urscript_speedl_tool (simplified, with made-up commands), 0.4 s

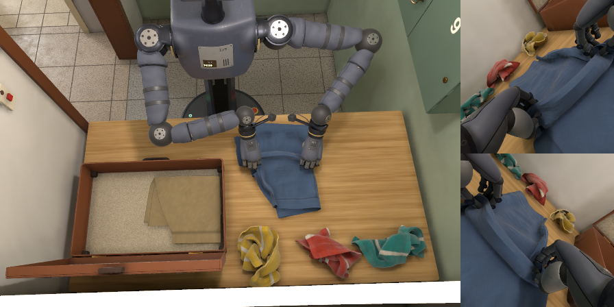R 69 1371 491, 0 100 0, 24 0 -97, 3, tips 16 44 119, 20 60 123, 4 64 123, -12 65 121, -28 67 109. L 271 1371 492, 0 100 0, 21 0 98, 2, tips 17 -49 117, 21 -66 124, 4 -67 124, -12 -68 121, -28 -70 109. Base. Camera 1402, -2 94 35, 100 2 0

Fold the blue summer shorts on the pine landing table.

right: speedl(in_tool([-0.007, -0.001, -0.057, 0.00, 0.00, 0.00]), a=5)
right: rq_move(220)
right: set_thumb([-0.002, -0.024, 0.010])
right: set_index([-0.001, 0.006, 0.004])
right: set_middle([0.000, -0.001, 0.002])
right: set_ring([0.000, -0.010, 0.000])
right: set_little([0.000, -0.008, 0.000])
left: speedl(in_tool([-0.007, 0.003, -0.058, 0.00, 0.00, 0.00]), a=5)
left: rq_move(222)
left: set_thumb([-0.003, 0.039, 0.018])
left: set_index([0.001, -0.020, 0.006])
left: set_middle([0.000, -0.005, 0.004])
left: set_ring([0.000, 0.008, 0.000])
left: set_little([0.000, 0.009, 0.000])
set_base([0.000, 0.000, 0.000])
